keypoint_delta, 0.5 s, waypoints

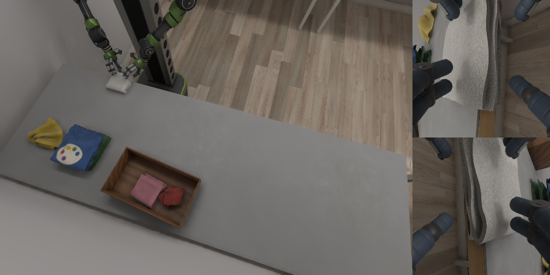R -578 1044 823, 30 42 -86, -13 -87 -48, 60, tips 0 -39 145, 12 38 146, -12 38 146. L -495 1043 797, -71 42 -56, 14 87 47, 60, tips 0 39 145, 12 -37 146, -12 -38 146. Base. Camera 1835, 1 94 34, 100 -1 0

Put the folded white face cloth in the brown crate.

R500523500493473471499452497t500500500i500500500m500500500 L500523501491472471499451496t500500500i500500500m500501499 B500500500
